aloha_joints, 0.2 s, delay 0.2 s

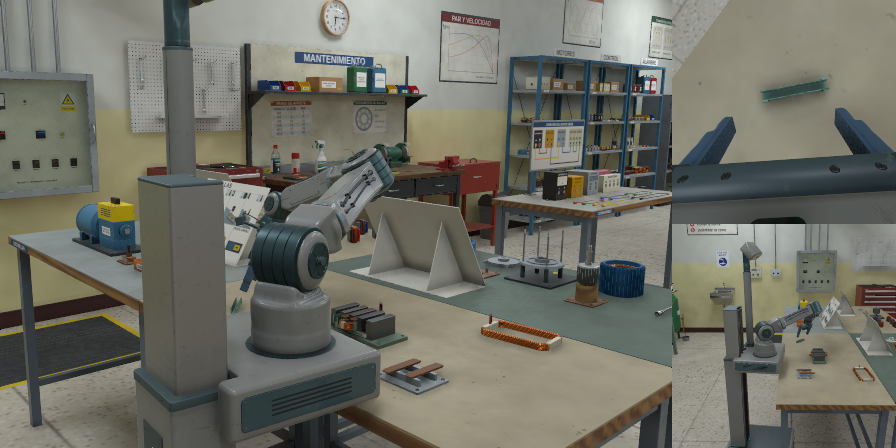R joints -24 70 66 85 -49 53 -47, 287 566 943, -29 25 -92, 66 75 -1, 110. Torso joints 596. Base. Camera -566 -989 1412, 58 79 -17, 81 -59 1
[-0.415, 1.222, 1.145, 1.491, -0.853, 0.917, -0.820, 1.00, 0.596, 0.000, 0.000, 0.000]

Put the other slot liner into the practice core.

[-0.539, 1.308, 1.130, 1.331, -0.860, 0.967, -0.928, 1.00, 0.596, 0.000, 0.000, 0.000]
